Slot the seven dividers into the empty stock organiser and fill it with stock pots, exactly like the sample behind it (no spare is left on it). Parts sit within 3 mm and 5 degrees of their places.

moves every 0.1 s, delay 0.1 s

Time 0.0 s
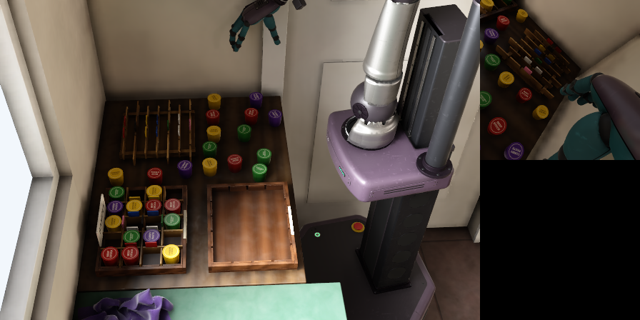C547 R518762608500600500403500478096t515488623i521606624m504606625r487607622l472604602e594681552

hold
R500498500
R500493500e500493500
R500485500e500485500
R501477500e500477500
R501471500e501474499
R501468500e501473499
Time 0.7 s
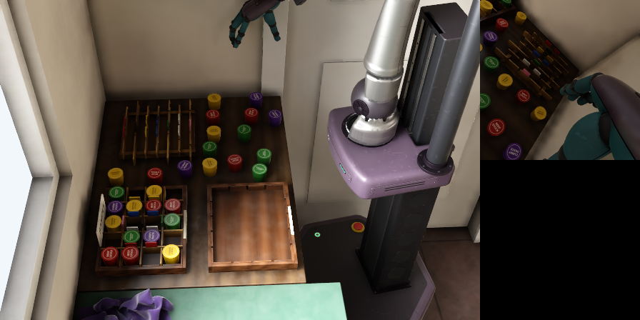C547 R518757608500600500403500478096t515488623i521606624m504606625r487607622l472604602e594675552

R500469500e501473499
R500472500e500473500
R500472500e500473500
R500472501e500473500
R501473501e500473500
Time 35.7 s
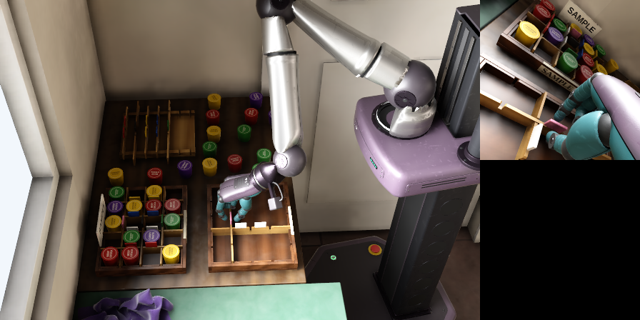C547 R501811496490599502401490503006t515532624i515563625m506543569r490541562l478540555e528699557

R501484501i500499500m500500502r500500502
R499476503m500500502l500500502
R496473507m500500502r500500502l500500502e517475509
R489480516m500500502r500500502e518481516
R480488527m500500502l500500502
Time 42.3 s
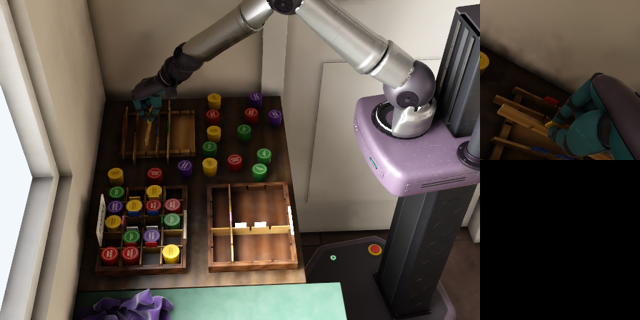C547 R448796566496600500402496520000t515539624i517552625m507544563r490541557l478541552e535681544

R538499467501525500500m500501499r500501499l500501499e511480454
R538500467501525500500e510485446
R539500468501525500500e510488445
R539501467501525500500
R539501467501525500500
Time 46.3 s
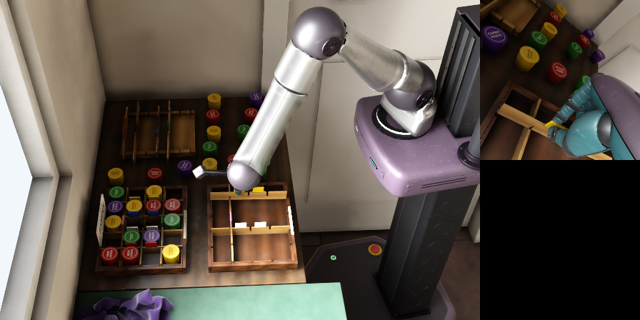C547 R506807514499600508504492600000t516539623i517552625m507545563r490543555l478542551e543678498

R501503501
R501503501
R501503501e500503496
hold
hold
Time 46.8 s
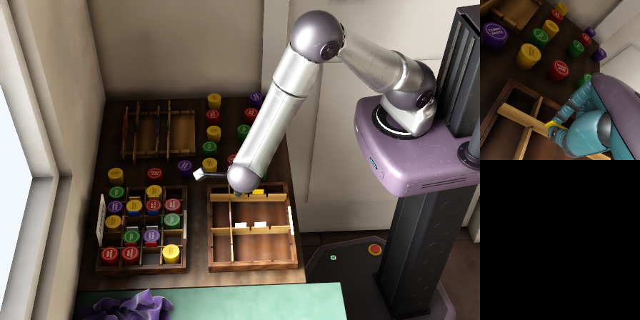C547 R506808514499600508504492600000t516539623i517552625m507545563r490543555l478542551e543679497

hold
R501500501
R501501501
R501503501500499499500
R500505501500499498500
R500506501500500497500
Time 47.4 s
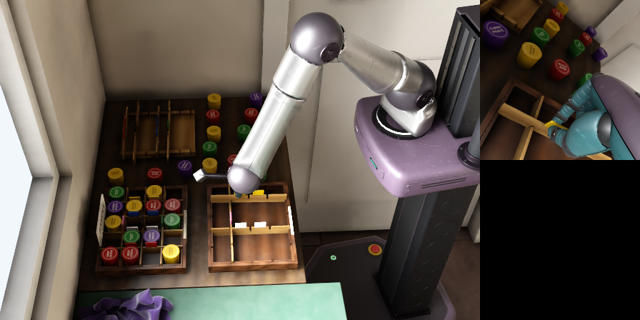C547 R506809514500600508503492600000t516539623i517552625m507545563r490543555l478542551e542680497

R499507501500500496500
R500506501
R500505501500500498500
hold
R500501501500500499500
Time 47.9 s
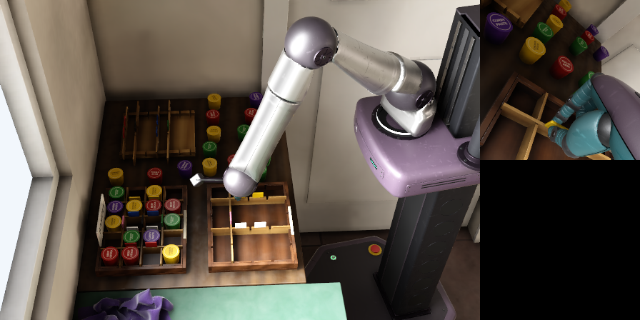C547 R506811514504600508503492600000t516539623i517552625m507545563r490543555l478542551e540682497

hold
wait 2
Rt502511496i502488495
Rt500499500i500499500
Rt500498500i500502500
Rt500496500i499504500
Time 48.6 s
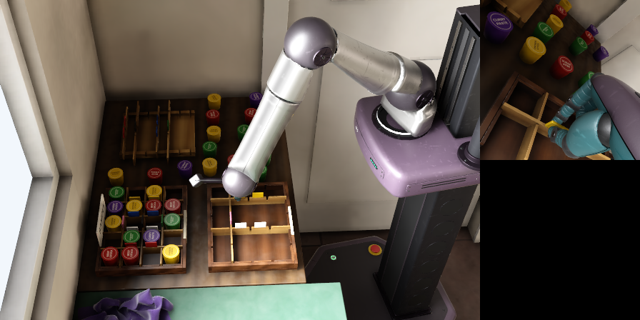C547 R506811514505600508503492600000t515537624i516553626m507545563r490543555l478542551e540682498

Rt500494500i499508499m500500502r500499502l500499501
Rt500493500i499509499m500498506r500498506l501498505
Rt500497501i499506500m500499504r500499504l500499503
Rm500499507r500497504l501498506
R501495501i500500501m500501504r500499505
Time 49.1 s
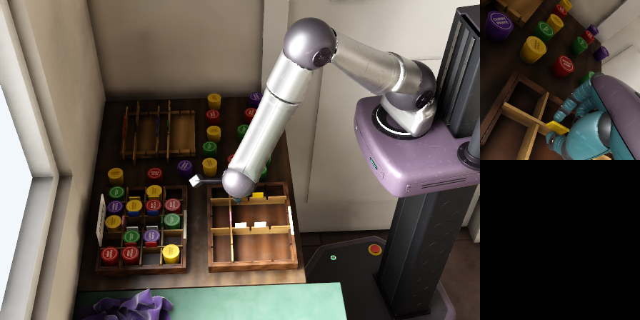C547 R506812514505600508503492600007t515531624i515562625m507544567r490541560l478541554e540682498

R501487501
R500479502500499500500m500500502l500500502
R498473504500498500500r500500502
R493476510500494501500m499500502l500500501
R487484519500488501500m499500502r500500501
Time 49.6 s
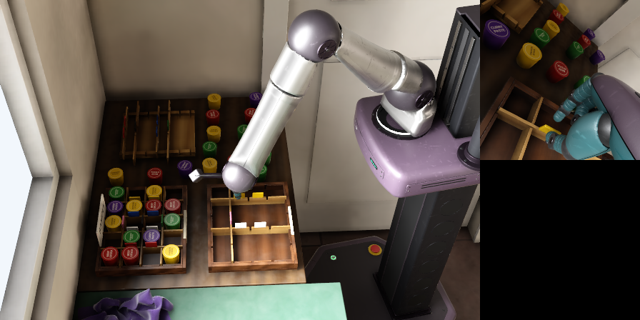C547 R505804515504600508500492600006t515532625i516562626m507544572r490540566l479539559e544677500

R481493528500482500500e504491509
R476497533499478500500e502493510
R475499536499476500500
R474499538499475501500
R474499538499475501500
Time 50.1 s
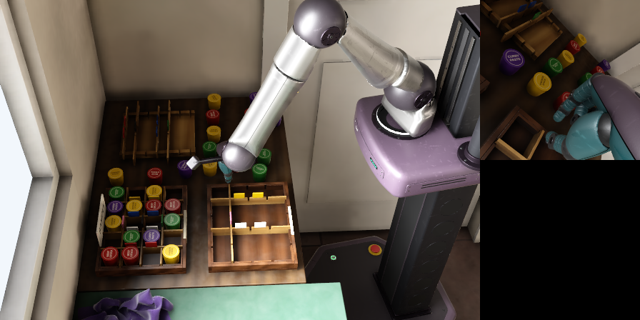C547 R496802527502600508474493596006t515532625i516562626m506544574r490540566l479539559e544673505

R473499537499475501500
R473499537499475501500
R473499538499475501500
R474499538499475501500
R474500538499475501500
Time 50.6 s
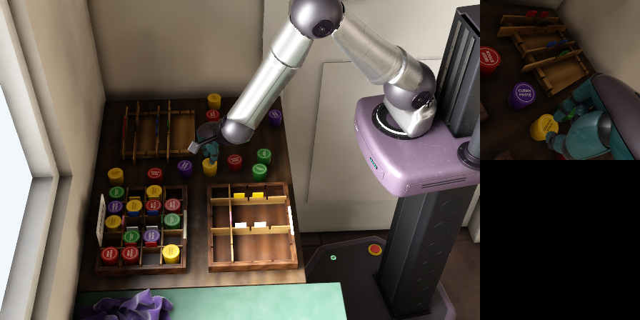C547 R484802542498600507441494581006t515532625i516562626m506544574r490540566l479539559e542673511

R475500538499475500500
R475500537499475500500
R474500538499475500500
R473499538499475500500
R472498538499475501500
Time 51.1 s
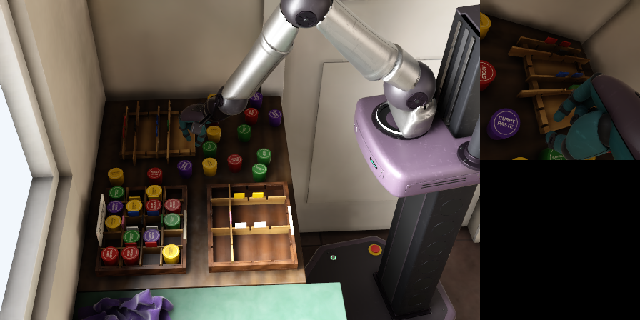C547 R472803559497600504414495551006t515532625i516562626m506544574r490540566l479539559e539675531

R472498538499475501500
R471498538498475501500
R471498538498475501500
R473500537498476501500
R476503534499478501500
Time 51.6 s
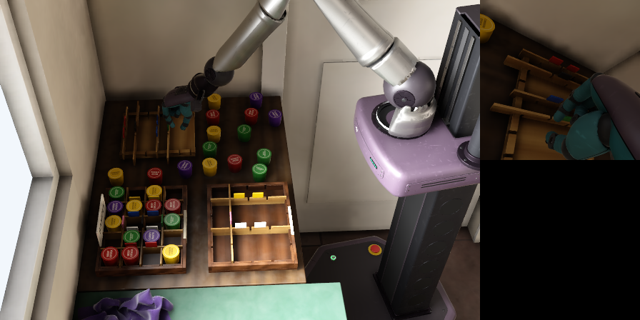C547 R461803573497600502402497520006t515532625i516562626m506544574r490540566l479539559e543682565

R482508526499484501500
R489511516499490501500
R495511508
hold
hold
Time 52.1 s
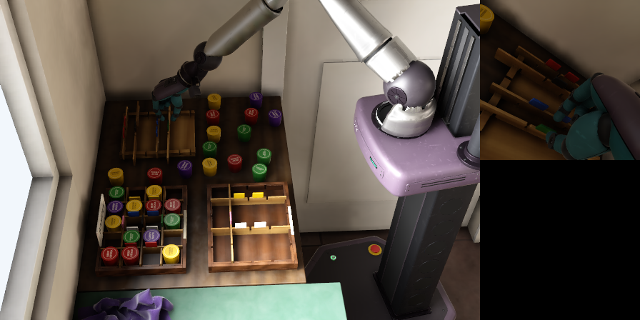C547 R455807581497600500400497502006t515532625i516562626m506544574r490540566l479539559e545692579

R500499500500500501500
R501499499
R501499499
hold
R501501498
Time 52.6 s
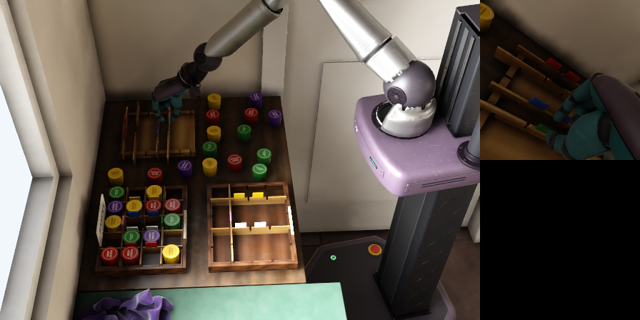C547 R455807582496600500400496502006t515532625i516562626m506544574r490540566l479539559e545692580

R501502496500500501500
R501505496
R501506498
R501509499
R501510499
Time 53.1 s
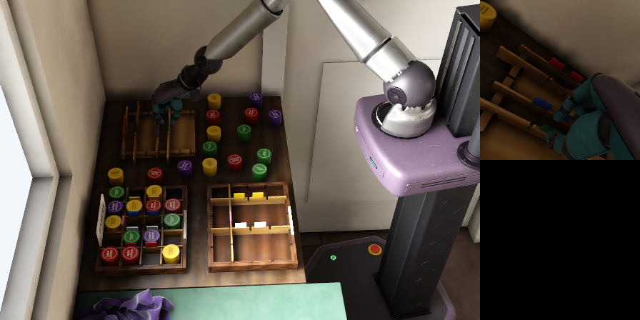C547 R455809581495600500400495502006t515532625i516562626m506544574r490540566l479539559e545694581

R501509499
R501506500
R501503500
hold
hold
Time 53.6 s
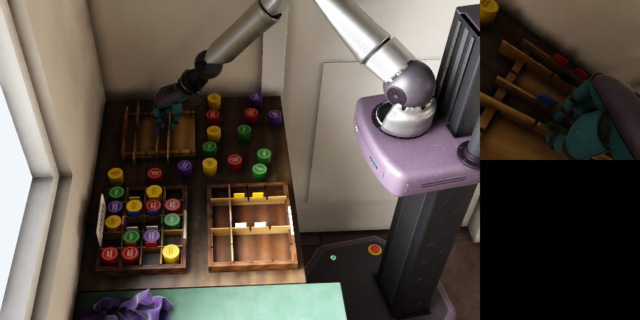C547 R455812581495600500400495502006t515532625i516562626m506544574r490540566l479539559e544696581

hold
hold
hold
R501499498
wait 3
Rt500506500i500495500
hold
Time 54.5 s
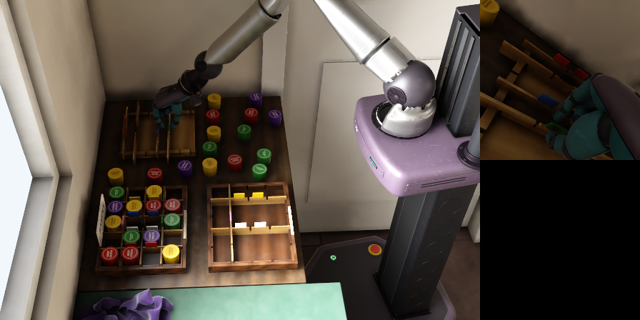C547 R455812580495600500400495502005t515533625i516561626m506544574r490540566l479539559e544696581

Rt500506500i501494500
Rt500505500i501494500
Rt500505500i501494500
Rt500502499i500496499
Rt501510496i502490496m500500499r500501499l500500499
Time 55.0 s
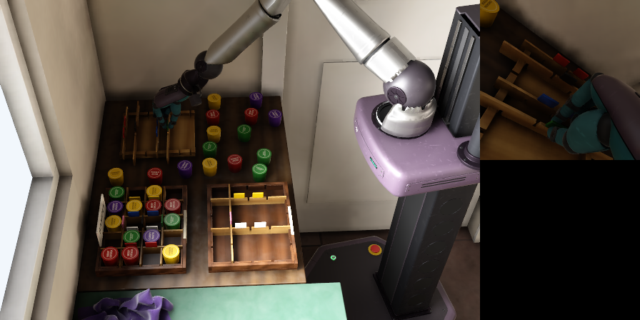C547 R455812580495600500400495502000t515538625i516554626m506544574r490540566l479539559e544696581

Rt502519491i503482491m501500497r500500497l501500497
Rt503525489i505478489
R501496499t502523490i503478489m500500497r500500497
R501493499m500500497r500500497l501500497
R501486499m500500497r500500497
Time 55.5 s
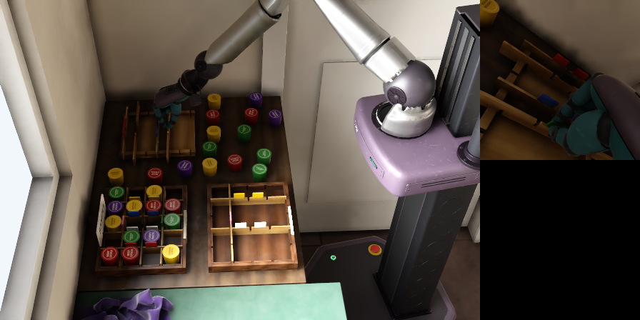C547 R455812580495600500400495502000t515540624i516553625m506544570r490540562l479539556e544695581

R502479500m500500497r500500497
R502468500m500500497r500500497l500500498
R503461499500499500500
R505464495500495500500t504523490m500500497r499501498l500501498
R509473490500490500500
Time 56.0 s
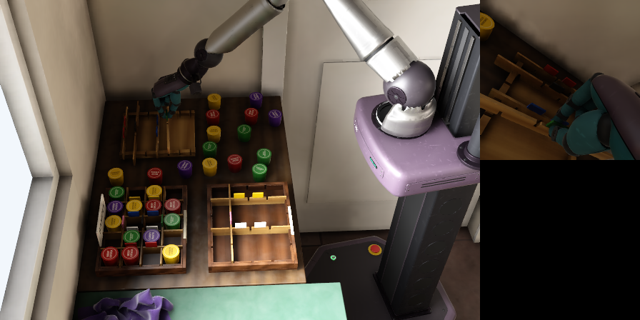C547 R455799580495600500400495500000t515540624i516553625m506544566r491540558l479539553e548687578

R514485484500484500500
R518493480500479500500m500501498r500501499l500501499
R519497478500476500500
R521499477500475500500
R521499477500475500500r500501499l500501499
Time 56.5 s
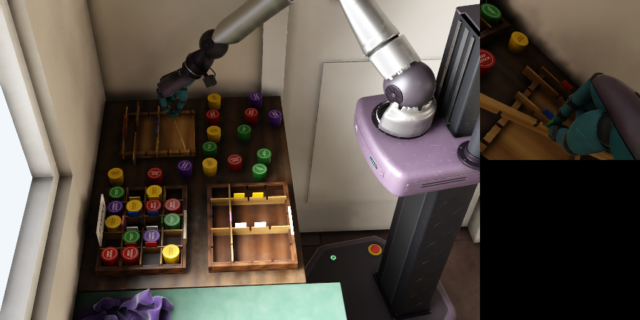C547 R462796572495600499404495472000t515540624i517553625m506545563r490541557l479541551e557688587

R521499476499475500500
R521499476499475500500
R520499476499475501500r499502499
R521499476500474501500
R521499476500474500500
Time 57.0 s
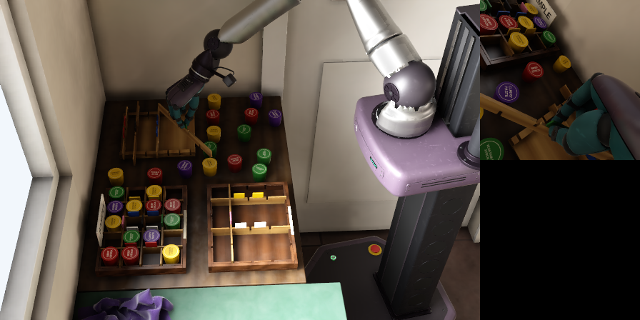C547 R471796561496600497423495436000t515540624i517553625m506545563r490543556l478542551e563693595

R521500476500474500500
R521499476499475500500
R521500476499475500500
R521499476500475500500
R521499476500475500500
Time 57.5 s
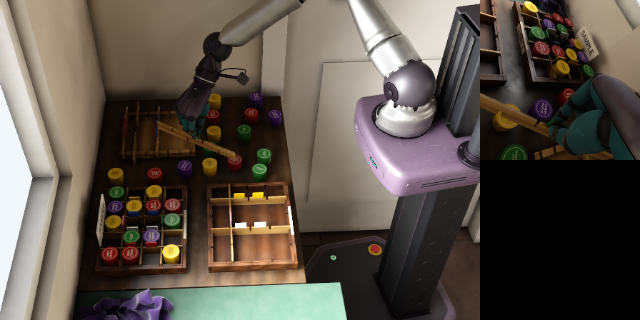C547 R479796552497600496449494414000t515540624i517553625m506545563r489543556l478542551e563698599

R521499475500475499500
R521499476500475499500
R521499476500475500500
R521499476500475500500
R521499476499475500500
